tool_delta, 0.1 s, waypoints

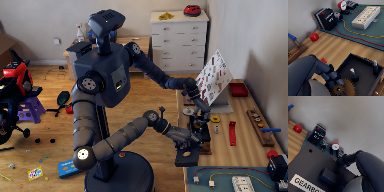R 153 801 759, 32 94 -12, 90 -34 -26, 88, tips 15 -2 124, 24 101 125, 6 100 125, -10 43 56, -22 41 51. L 261 877 1017, -16 96 -24, -83 -1 55, 13, tips 15 -31 124, 24 -59 126, 6 -60 125, -10 -40 60, -21 -40 55. Base. Camera 990, -3 56 83, 100 6 0

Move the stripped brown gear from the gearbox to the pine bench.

R500499500500499500484t503552493i498474503m499473498r500500500l500500500 L506501479501500501488t502490497i498508498m500504498r500500498l500500498 B500500500
